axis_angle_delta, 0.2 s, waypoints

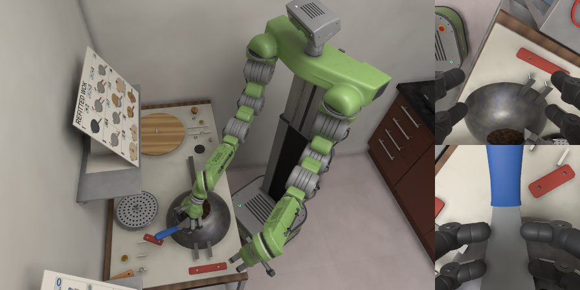R 676 48 129, 50 4 -87, 8 -100 0, 23, tips 18 -21 130, 18 18 129, -18 26 130, -18 -27 130. L 580 320 233, -1 -25 -97, 100 -3 0, 78, tips 18 47 147, 18 -47 147, -18 -47 147, -18 46 147. Base. Camera 912 538 1327, -40 -48 -78, -79 61 2

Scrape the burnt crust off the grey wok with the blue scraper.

right position: 0.0 0.0 0.0; rotation: 0.19 -0.98 0.01 0.1; gripper: 2.1; thumb: 0.0 0.1 0.0; index: 0.0 -0.2 -0.1; middle: 0.0 -0.3 0.0; ring: 0.0 0.5 -0.1
left position: 0.0 0.0 -0.1; rotation: 0.13 -0.87 0.47 0.1; gripper: 7.9; thumb: 0.0 0.0 0.0; index: 0.0 0.0 0.0; middle: 0.0 0.0 0.0; ring: 0.0 0.0 0.0
base: 0.0 0.0 0.0
